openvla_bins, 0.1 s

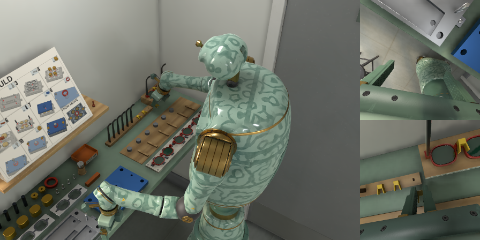R -131 -87 2278, -36 52 78, 56 -54 62, 14. L -256 413 1658, -1 75 66, 26 -64 73, 110. Base. Camera 2321, 1 -75 -66

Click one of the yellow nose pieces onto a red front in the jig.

146 131 125 128 128 128 0 128 128 128 128 128 128 255 128 128 128
